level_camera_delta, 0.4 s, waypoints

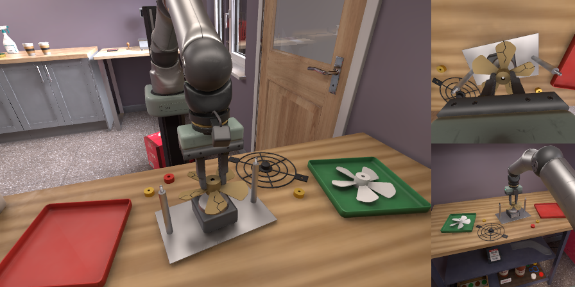R -16 297 367, 0 100 0, -95 0 -30, 31. Base. Camera 1258, -2 50 86, 100 3 0

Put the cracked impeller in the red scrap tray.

R479428496501500500470 B500501500
